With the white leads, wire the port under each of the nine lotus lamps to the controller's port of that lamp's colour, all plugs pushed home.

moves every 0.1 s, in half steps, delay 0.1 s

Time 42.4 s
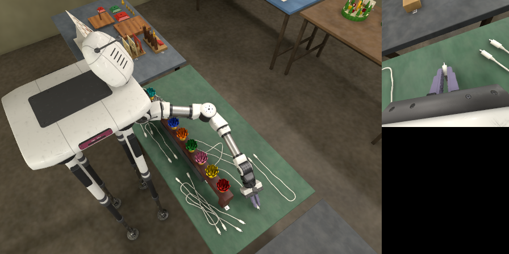C555 R578855365530573439409503459010e511786471

R493446517509536500500
R489444519507538499500
R484448521507538499500
R481454521506538501500
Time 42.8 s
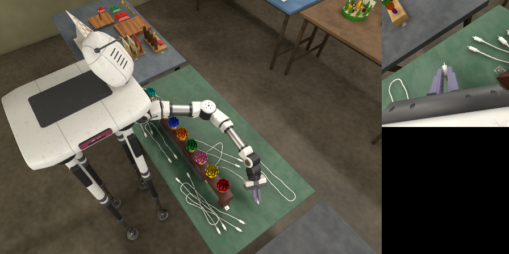C555 R576844368515577438402505482010e511784473

R479460525503538502500
R477466528503538504500
R473470531501538503500
R470474529501538503500
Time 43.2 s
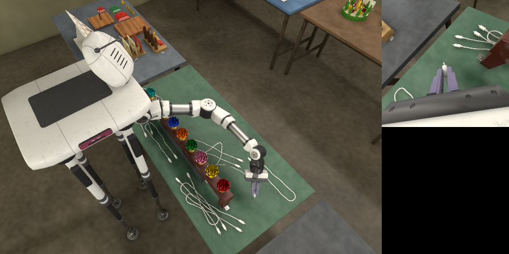C555 R570835374494579438401503513010e511783474

R468478528500538504500
R465482526498540503500
R465486526498538503500
R464490528498538503500
